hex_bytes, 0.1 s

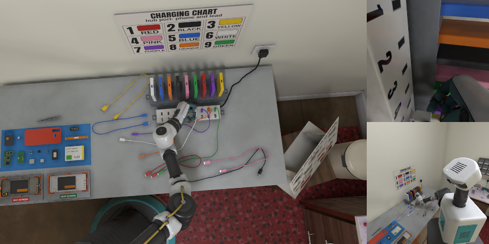R 49 1213 261, 82 56 14, -10 -12 99, 4, tips 18 33 106, 18 60 108, 6 45 62, -10 43 56, -22 42 51. Base. Camera 2091, -1 99 17, 100 1 0

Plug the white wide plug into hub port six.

800800800800800800FFF7FF80D7F280C7F37F3800800800800800800800800800800800800
